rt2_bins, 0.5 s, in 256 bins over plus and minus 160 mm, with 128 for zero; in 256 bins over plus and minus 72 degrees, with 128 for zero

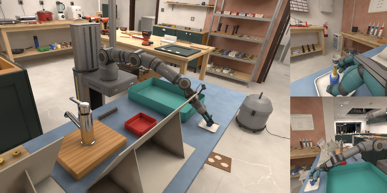R 791 11 43, 53 38 -76, 58 -81 0, 43, tips 13 12 105, 20 68 106, 5 67 105. Base. Camera 972 -808 560, -52 71 -47, 79 61 6

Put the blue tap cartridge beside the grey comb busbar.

0 129 129 128 128 128 128 153 128 135 128 128 122 128 128 121 128 128 128 128
